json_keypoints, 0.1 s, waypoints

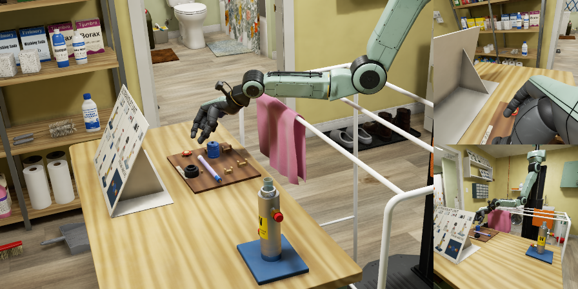R 697 -317 120, 62 13 -78, 11 -99 -8, 25, tips 19 25 149, 19 86 150, 8 53 90, -14 49 80. Camera 1108 1253 830, -26 -87 -42, -94 32 -8
{"arm": {"points": [622.5, -331.7, 213.6, 694.3, -294.4, 122.1, 699.0, -339.0, 118.7], "thumb": [19.5, 25.5, 148.6], "index": [19.4, 86.4, 150.2], "middle": [8.2, 52.6, 89.8], "ring": [-13.5, 48.5, 79.6]}}

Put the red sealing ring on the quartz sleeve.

{"arm": {"points": [628.8, -371.5, 186.7, 699.8, -354.9, 88.7, 695.8, -399.5, 88.5], "thumb": [19.5, 26.2, 148.6], "index": [20.0, 85.5, 150.1], "middle": [8.1, 52.7, 89.5], "ring": [-13.6, 48.5, 78.4]}}
